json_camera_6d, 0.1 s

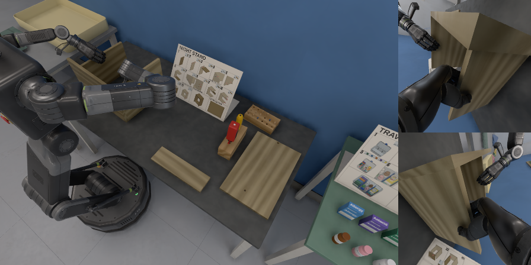R -330 -283 1199, 36 7 93, -85 -38 36, 21, tips 15 29 124, 21 65 125, 4 64 125, -12 66 122, -28 67 109. L -587 -435 1348, 37 7 93, -69 -64 33, 21, tips 15 -29 124, 21 -64 125, 4 -64 126, -13 -64 122, -28 -67 110. Base. Camera 1050, 0 -56 -83
{"right": {"position": [-0.330, -0.283, 1.199], "rotation": [-0.374, 0.924, 0.079, -0.854, -0.376, 0.360], "gripper": 0.021, "thumb": [0.015, 0.029, 0.124], "index": [0.021, 0.065, 0.125], "middle": [0.004, 0.064, 0.125], "ring": [-0.012, 0.066, 0.122], "little": [-0.028, 0.067, 0.109]}, "left": {"position": [-0.587, -0.435, 1.348], "rotation": [-0.619, 0.762, 0.189, -0.692, -0.643, 0.328], "gripper": 0.021, "thumb": [0.015, -0.029, 0.124], "index": [0.021, -0.064, 0.125], "middle": [0.004, -0.064, 0.126], "ring": [-0.013, -0.064, 0.122], "little": [-0.028, -0.067, 0.110]}, "base": [0.000, 0.000, 0.000]}

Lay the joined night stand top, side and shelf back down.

{"right": {"position": [-0.330, -0.283, 1.199], "rotation": [-0.374, 0.924, 0.078, -0.854, -0.376, 0.360], "gripper": 0.013, "thumb": [0.015, 0.032, 0.124], "index": [0.021, 0.060, 0.125], "middle": [0.004, 0.059, 0.125], "ring": [-0.012, 0.060, 0.122], "little": [-0.028, 0.062, 0.109]}, "left": {"position": [-0.587, -0.435, 1.348], "rotation": [-0.619, 0.763, 0.189, -0.692, -0.643, 0.329], "gripper": 0.012, "thumb": [0.015, -0.033, 0.124], "index": [0.021, -0.059, 0.125], "middle": [0.004, -0.058, 0.126], "ring": [-0.013, -0.058, 0.122], "little": [-0.028, -0.061, 0.110]}, "base": [0.000, 0.000, 0.000]}
